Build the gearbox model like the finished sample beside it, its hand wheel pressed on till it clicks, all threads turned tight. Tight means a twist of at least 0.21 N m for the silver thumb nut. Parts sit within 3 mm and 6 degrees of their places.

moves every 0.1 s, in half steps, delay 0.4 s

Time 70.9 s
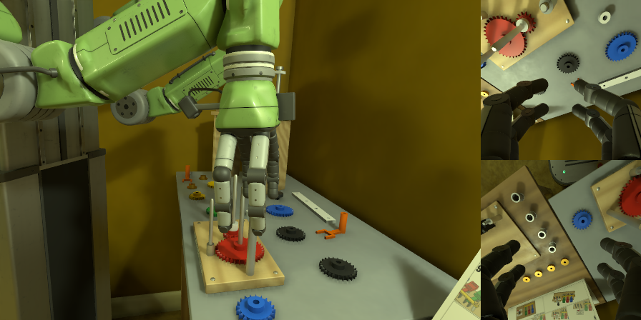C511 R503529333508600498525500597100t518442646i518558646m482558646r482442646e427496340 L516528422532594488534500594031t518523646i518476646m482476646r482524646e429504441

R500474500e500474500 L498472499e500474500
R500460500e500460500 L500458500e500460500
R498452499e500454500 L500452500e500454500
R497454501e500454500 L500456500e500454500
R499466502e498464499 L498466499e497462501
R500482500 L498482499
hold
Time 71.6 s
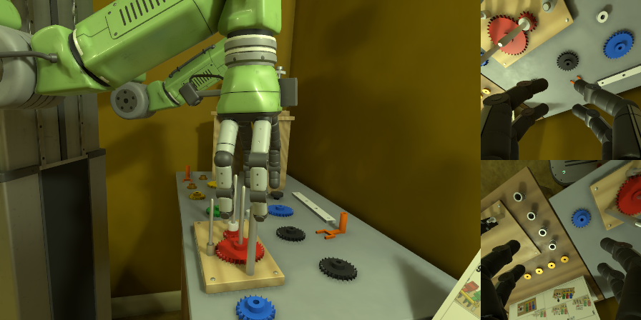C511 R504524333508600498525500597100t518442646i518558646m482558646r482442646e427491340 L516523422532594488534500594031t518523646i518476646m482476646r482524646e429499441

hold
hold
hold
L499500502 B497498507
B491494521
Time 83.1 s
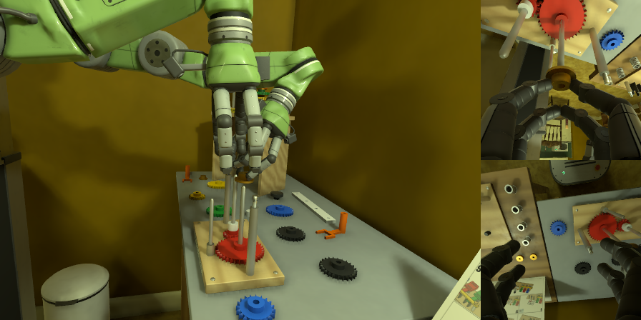C511 R497517350508600501486500599100t518442646i518558646m482558646r482442646e424483327 L500530386452582468556500417018t518517646i518483646m482493643r482506643e454474419

L500502500
L500508500
L499510502500502500500
L499508502
L497508501
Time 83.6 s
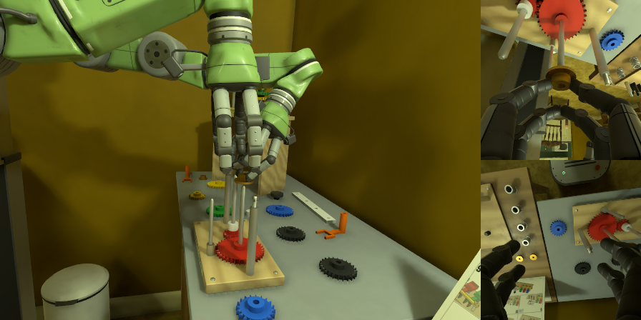C511 R497517350508600501486500599100t518442646i518558646m482558646r482442646e424483327 L500530386452582467556500417018t518517646i518483646m482493643r482506643e454475419

L497508501
L497510501
L498508499
hold
hold
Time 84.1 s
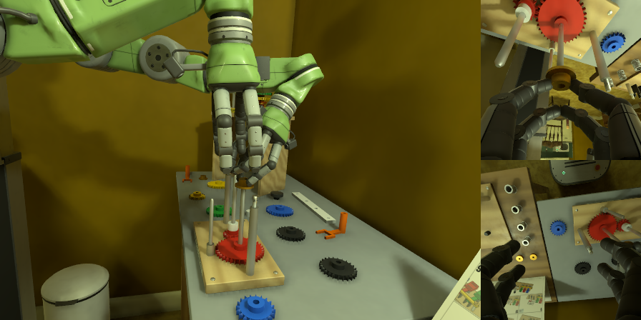C511 R497517350508600501486500599100t518442646i518558646m482558646r482442646e424483327 L500533386452582468555500417018t518517646i518483646m482493643r482506643e455476419

hold
L497522501
L497546501
L500564500
L500572500
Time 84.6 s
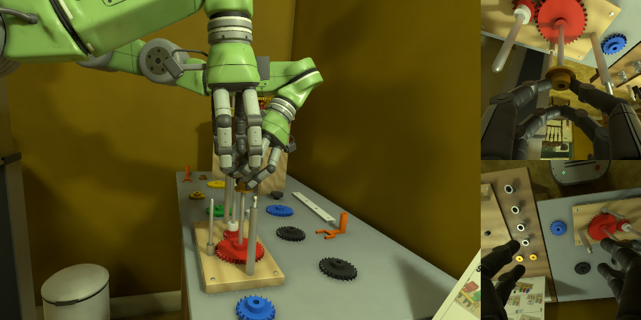C511 R497517350508600501486500599100t518442646i518558646m482558646r482442646e424483327 L500535386452582468555500417018t518516646i518482646m482493643r482506643e455478419

L497576501
L497574501
L497562501
L497550501
L497536501
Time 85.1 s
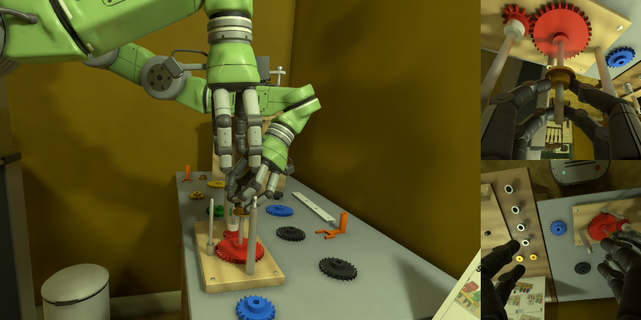C511 R497517350509600501486500599100t518442646i518558646m482558646r482442646e424483327 L500550386451581468555500417018t518516646i518482646m482493643r482506643e455487419

L497524501
hold
Lt500492497i500513496m500502499r500498499
Lt500496498i500509498m500497501r500503501
Li500507498m500496501r500504501
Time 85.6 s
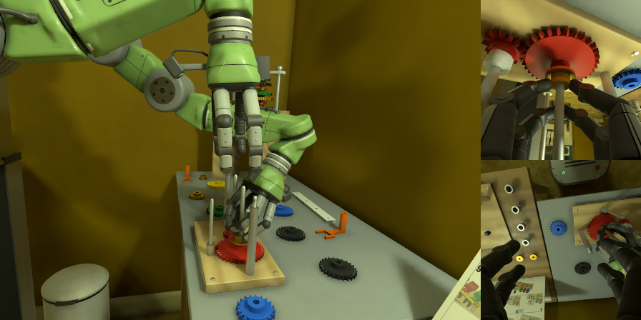C511 R497517350509600501486500599100t518442646i518558646m482558646r482442646e424483327 L500565386452581468555500417018t518516646i518482646m482493643r482506643e457494419

Lt500496498
Lr500502501
L499500502
hold
L497500501
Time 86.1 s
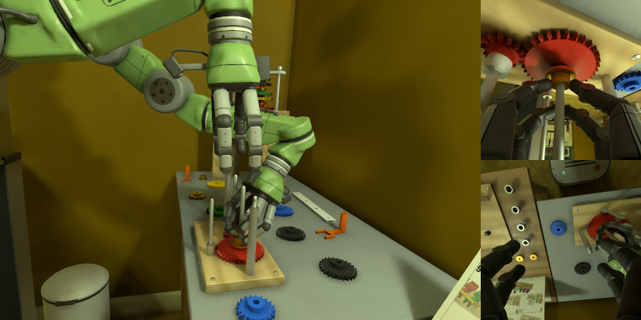C511 R497517350508600501486500599100t518442646i518558646m482558646r482442646e424483327 L500565386452582468555500417019t518517646i518482647m482491644r482509644e457494419

hold
hold
R516486500499498497500 Lt500498499i500503499
R539476500499496497500e542504515 L497498501t500499500i500500501
R563476502500492496500 L497496501t500501500i500499500m500499500r500501500
R578482506502490492500 L499492502t500502500i500498500m500498500r500502500
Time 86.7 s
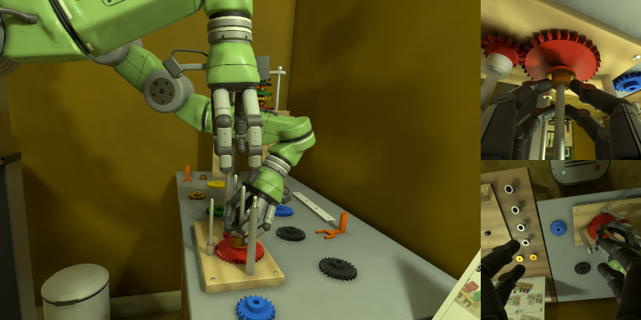C511 R497517350508600501486500599100t518442646i518558646m482558646r482442646e424483327 L500565387452582468555500417019t518517646i518482646m482490644r482511644e457494419

R577486507501490491500 L499470502i500498499m500497500r500503500
R564488509501492491500 L498442499t500503500i500497500m500496500r500504500
R549488507502494492500 L497416501t500504500i500496500m500492501r500509501
R535492507501496494500 L496398500i500497500m500491502r500509502
R519494504 L496392502m500492502r500508502
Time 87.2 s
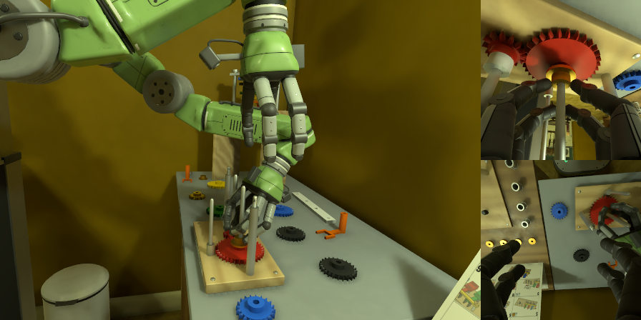C511 R512512351512599503480500598100t518442646i518558646m482558646r482442646e435484331 L500564387452582468555500417023t518519646i518480647m482489644r482512644e456494419

L498394511502498501500t500501500
L498412540504490498500m500497501
L497436572506482494500
L496466595507478492500r500501500
Re502502501 L496488606509476492500e466484536
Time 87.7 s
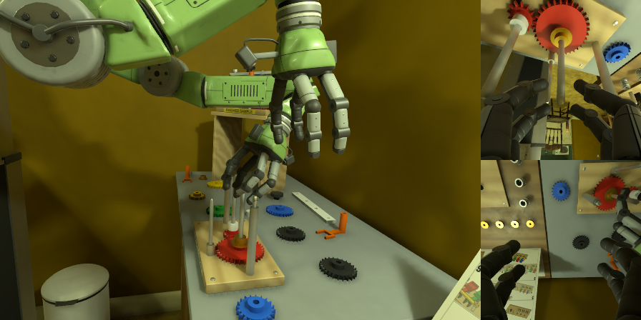C511 R523510352516599504476500597100t518442646i518558646m482558646r482442646e446485334 L500539387453582468556499417031t518523646i518476647m482479646r482522646e454485419

L496504606512474491500
L499512606513474489500
L497520605512474491500
L496522604514474492500
L491522603514472492500
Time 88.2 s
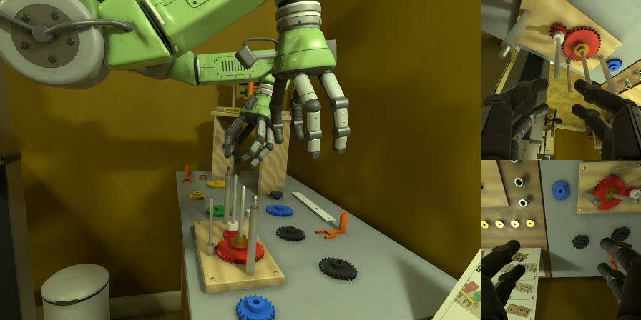C511 R523510352516599504476500597100t518442646i518558646m482558646r482442646e446485334 L501528409466588466570500429031t518524646i518476647m482477647r482523647e446474427

L487520603514468492500
L480520602513466494500
L476518602512464495500
L471518599514460496500
L467518597513458498500
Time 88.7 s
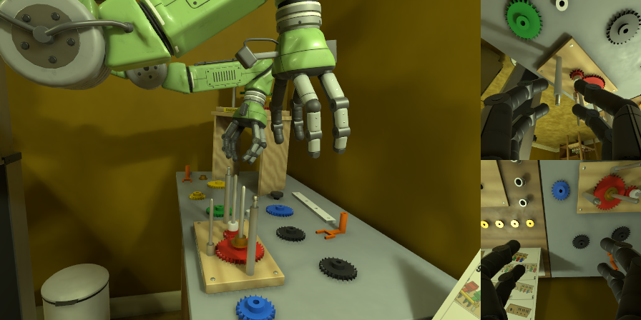C511 R523510352516599504476500597100t518442646i518558646m482558646r482442646e446485334 L500534440484594470588500452031t518524646i518476647m482477647r482524647e437482435

L465516597512456500500
L463514596512454500500
L458514593512454500500
L455512594510452499500
L453512593509450501500
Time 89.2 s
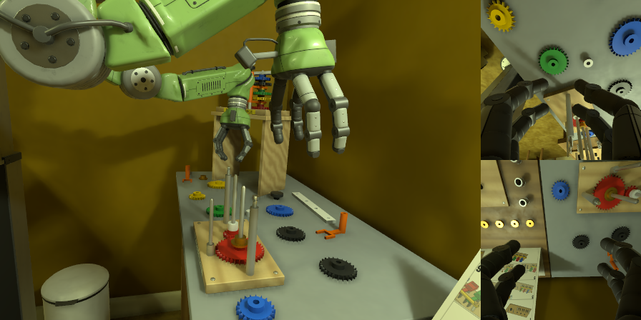C511 R523510352516599504476500597100t518442646i518558646m482558646r482442646e446485334 L493539467497597476599500488031t518524646i518476647m482477647r482524647e431488440

L450512591508450502500e490516525
L447510592510450503500e492516526
L445510591509448505500e493510528
L445508591507446504500
L443510592507446504500
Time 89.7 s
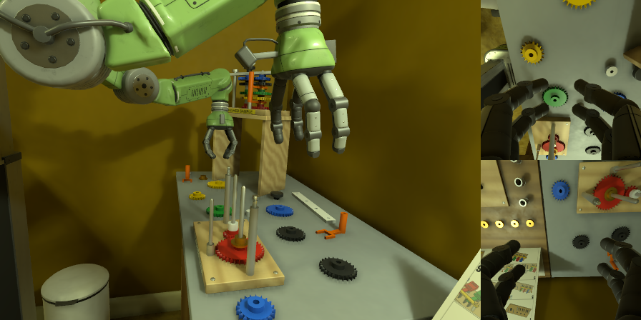C511 R523510352517599504476500597100t518442646i518558646m482558646r482442646e447485334 L481543493506598483594500533031t518524646i518476647m482477647r482524647e427491446

L443510592507448504500
L442512593506448506500
L443512594504446505500
L444514593504446505500
L446516589506450506500
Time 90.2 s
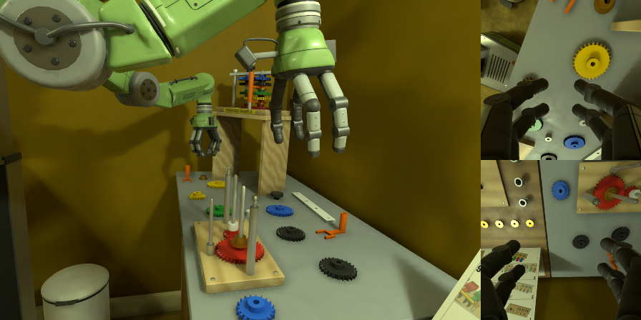C511 R523510352516599504476500597100t518442646i518558646m482558646r482442646e447485334 L468546516508599491571501570031t518524646i518476647m482477647r482524647e425492453

L450518582503454506500
L460518569504460505500
L470518552504468505500
L482518531502480504500
L493516517502490501500
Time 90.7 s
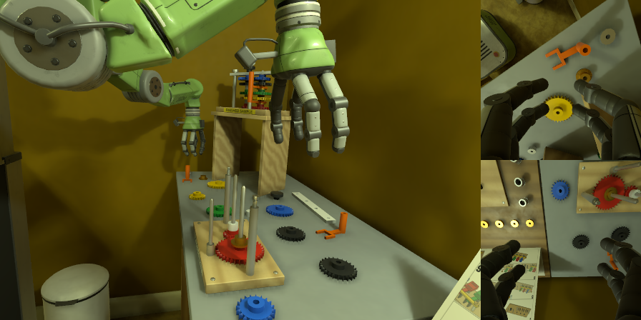C511 R523510353516599504476500597100t518442646i518558646m482558646r482442646e447485334 L453551541506600497530501595032t518524646i518476647m482477647r482524647e424489468

L497508505
L498502499
hold
hold
hold
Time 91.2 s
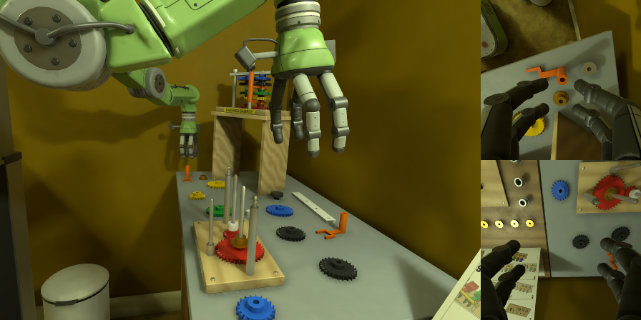C511 R523510352516599504476500597100t518442646i518558646m482558646r482442646e447486334 L447556552503600499510501600032t518524646i518476647m482477647r482524647e424486478

hold
L499496497
L500496496
hold
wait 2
L507522500
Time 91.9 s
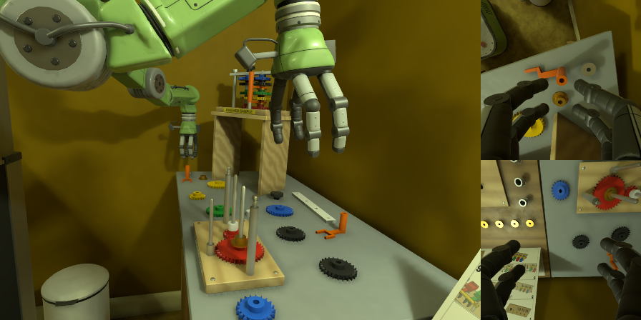C511 R523510353516599504476500597100t518442646i518558646m482558646r482442646e447485334 L447556552503600499510500600032t518524646i518476647m482477647r482524647e424486478

L514544499
L513548498
L508542498
L501530498
L499520497
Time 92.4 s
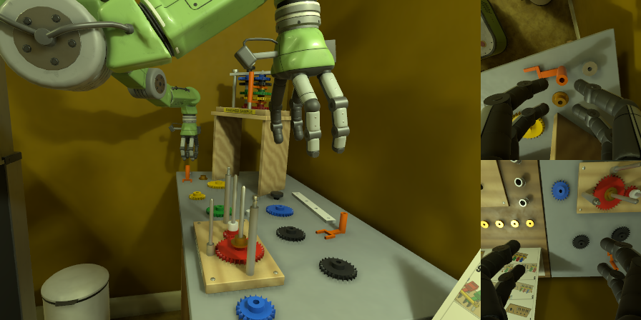C511 R523510352516599504476500597100t518442646i518558646m482558646r482442646e447486334 L449561552503600499510501600032t518524646i518476647m482477647r482524647e425487479

hold
L498502496
hold
L499498497
Lt500498500i500503500m500503500r500497500
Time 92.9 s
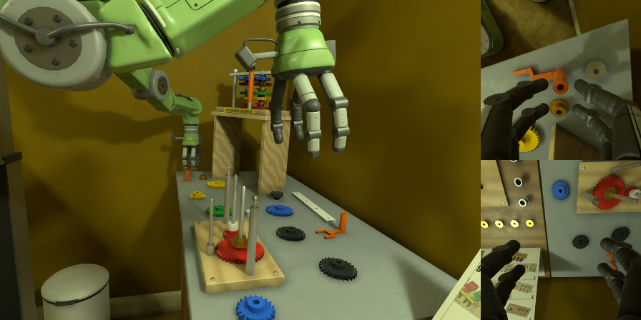C511 R523510352516599504476500597100t518442646i518558646m482558646r482442646e447486334 L450569552503600499510501600032t518524646i518476647m482477647r482524647e426487481

Lt500492500i500508500m500508500r500492500
Lt500488500i500512500m500512500r500488500
Lt500499499i500502499m500502499r500498499
Lt500494498i500510497m500510497r500490497
Lt500489495i500517493m500516493r500484493
Lt500484494i500523490m500522490r500478490
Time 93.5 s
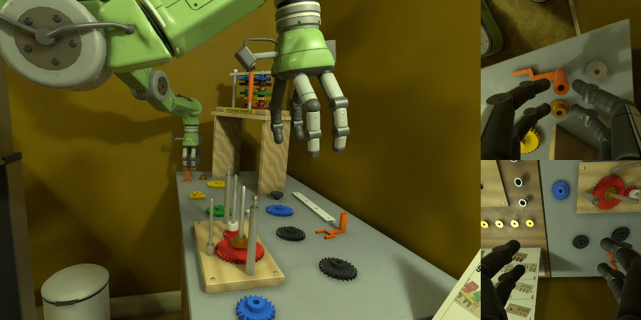C511 R523510352516599504476500597100t518442646i518558646m482558646r482442646e447485334 L450569552503600499510500600022t518519647i518481647m482481647r482519647e426488480

Lt500485494m500516492r500484492
Lt500485494m500513494r500487494
hold
hold
L499494497
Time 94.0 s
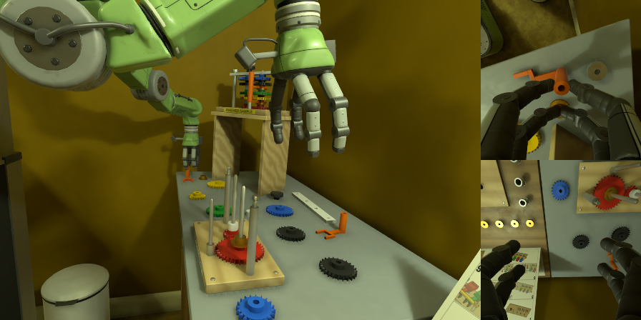C511 R523510352516599504476500597100t518442646i518558646m482558646r482442646e447485334 L450569552503600499510500600012t518515646i518486645m482495642r482506643e426488480

L499488497
L499466497
L501444491
L515430470502498501500
L531426442501494503500
L543436421500492504500
L552448410498492503500
